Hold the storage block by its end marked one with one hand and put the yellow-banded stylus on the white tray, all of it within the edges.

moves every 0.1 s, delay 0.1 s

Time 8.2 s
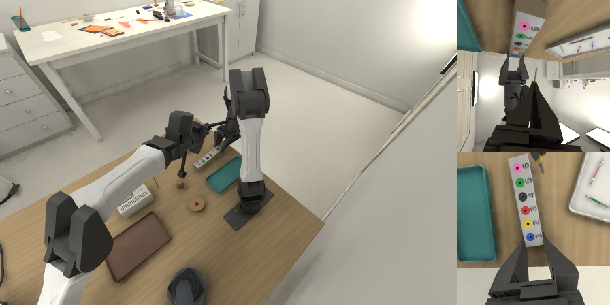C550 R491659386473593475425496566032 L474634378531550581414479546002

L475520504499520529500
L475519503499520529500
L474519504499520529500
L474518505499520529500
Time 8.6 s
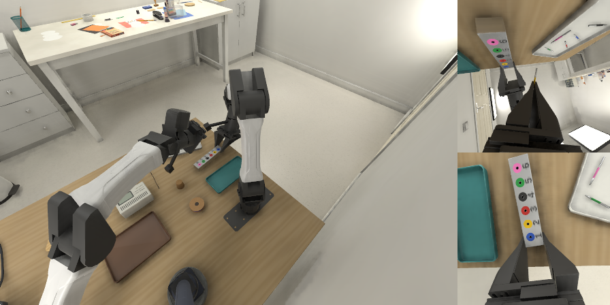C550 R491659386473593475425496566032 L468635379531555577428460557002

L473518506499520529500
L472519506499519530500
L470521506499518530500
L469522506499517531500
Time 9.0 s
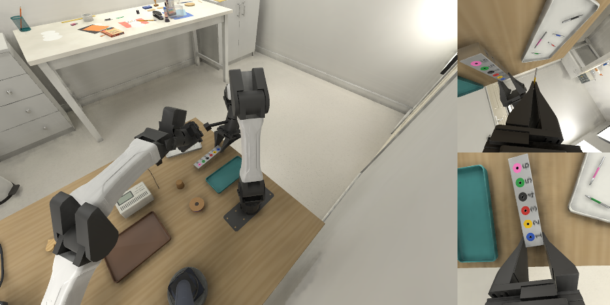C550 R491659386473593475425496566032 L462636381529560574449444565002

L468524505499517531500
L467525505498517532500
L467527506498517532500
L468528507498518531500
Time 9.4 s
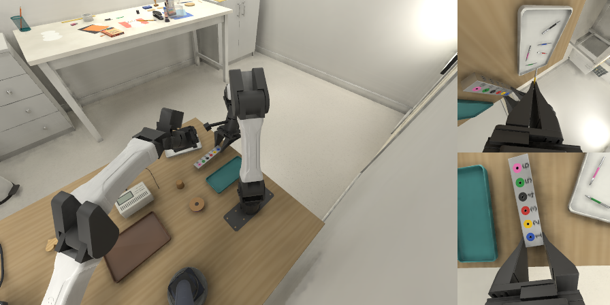C550 R491659386473593475425496566032 L455638383524566571473434570002

L469526508500518530500
L470520509501518530500
L471510510504518529500
L472502511505517528500
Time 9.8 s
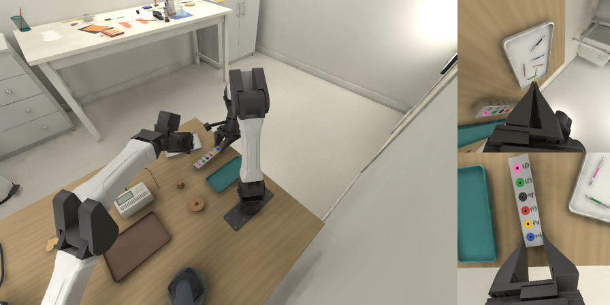C550 R491659386473593475425496566032 L449642384518571569500430572002

L475493512507516525500
L478484513508514522500
L482480513509512517500
L486480510508509513500
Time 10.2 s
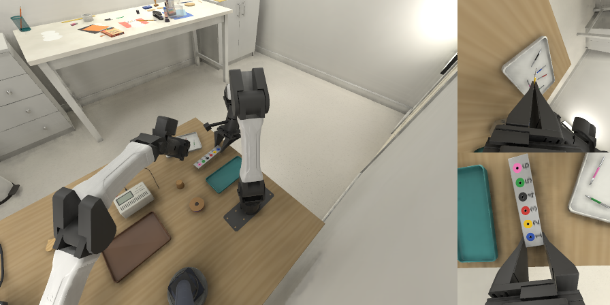C550 R491659386473593475425496566032 L443646386512573567525432569002

L490479508507506509500
hold
hold
hold
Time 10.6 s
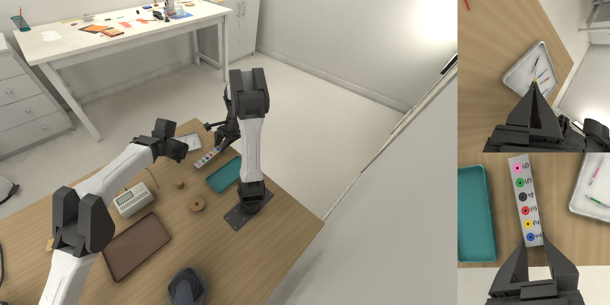C550 R491659386473593475425496566032 L441648387511574567535434567002

hold
L493495504503500502500
L492513502501499503500
L491525502499499503500
L489533501498499504500
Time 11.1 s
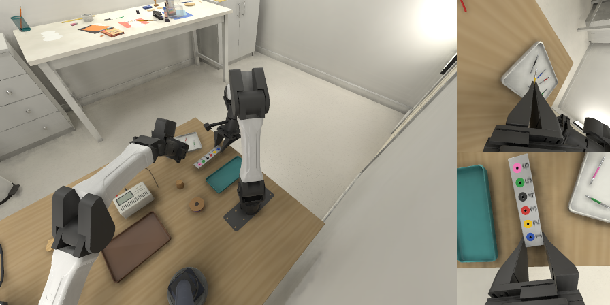C550 R491659386473593475425496566032 L441648387511573567536434566002

L490532501
L490531502
L491532501
L492531501
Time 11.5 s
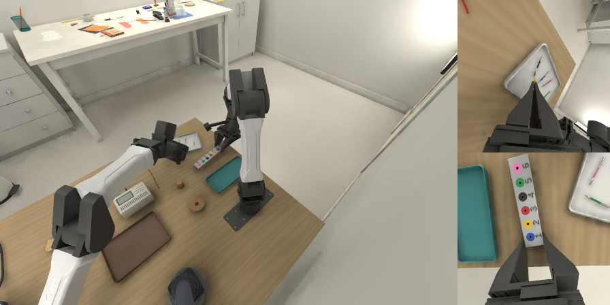C550 R491659386473593475425496566032 L440651387510574567536435566002

L493527501499500503500
L493524501
hold
L493521500
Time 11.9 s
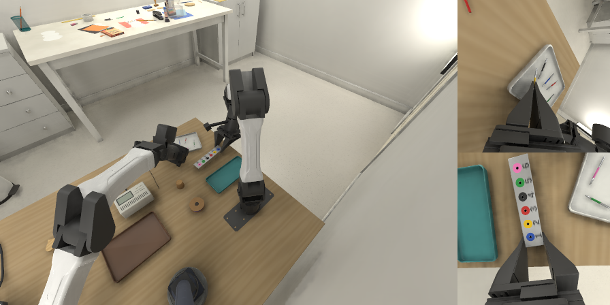C550 R491659386473593475425496566032 L440655387510574567537435567002

hold
L493519500
hold
hold
R501503502501500499500 L498496503502500500510
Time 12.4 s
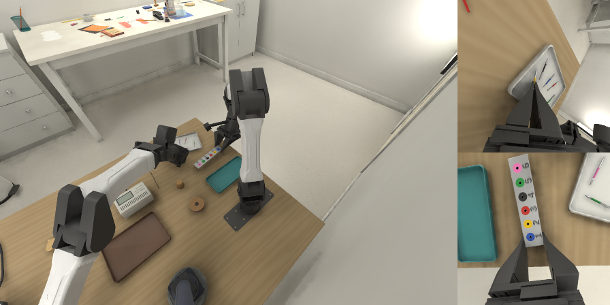C550 R491659386473593475425496566032 L440655387509573567537435566002

R501501500500500500500 L502476506506500499508
R500501500 L503472506507500498500
R500501500500500500510 L502474503
L501472500503500499500
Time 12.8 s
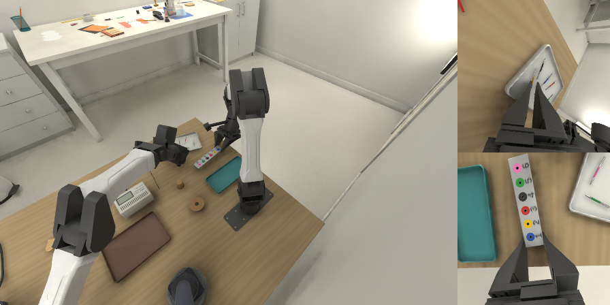C550 R491659386473593475425496566032 L440654388510572569537433565010

R500501500500500500514 L499469497502500499503
L498464495501500500500
R501499501 L498459491500499500511
R502490504502500501500 L497452485
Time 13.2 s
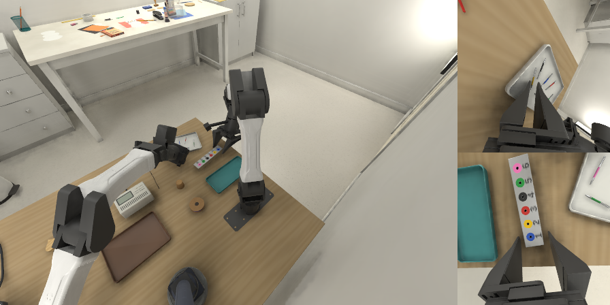C550 R491659386473593475425496566052 L440653388510572568537433565013

R504480507504499501500 L497450480499498500508
R507467509 L496450477
R511454511504498500500 L495455475
R513446512 L496466478498498500500
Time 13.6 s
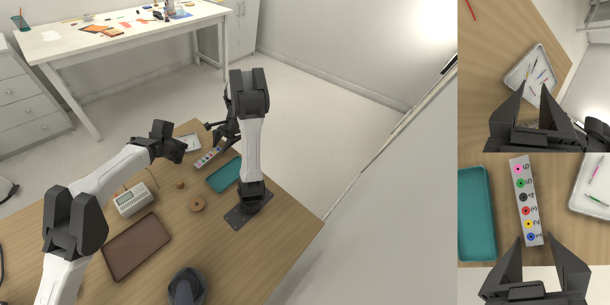C550 R491658386473593475425496566052 L440645385510573568537434565032

R514446509503498499500 L497477481498498500500
R513460502499498498500 L499486486
R511475496495498498500 L499491488498498500503
R509487493494498498500
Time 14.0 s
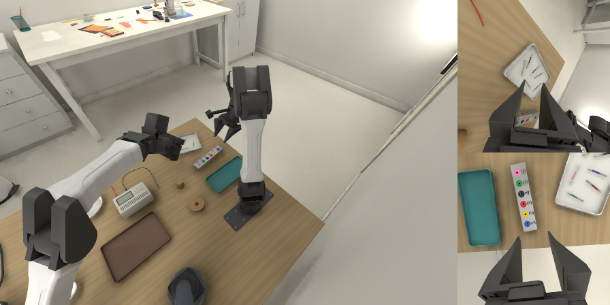C550 R493646392472594479425492566052 L439637382510572568536433565032

hold
L501488493
hold
hold
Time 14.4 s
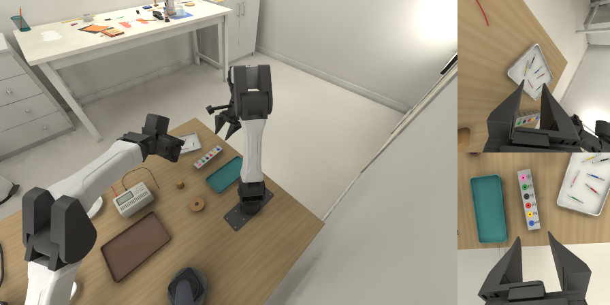C550 R494643390473593476425495566052 L439638381509573567536435567035

hold
hold
hold
hold
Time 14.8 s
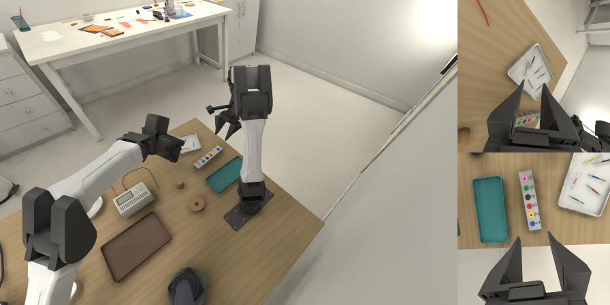C550 R494643390473593475425496566052 L439638381509574567536435567035

hold
hold
hold
hold
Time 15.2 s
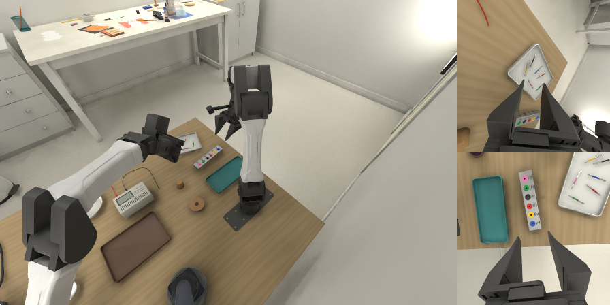C550 R494643390473593475425496566052 L439638381509574567536435567035

done
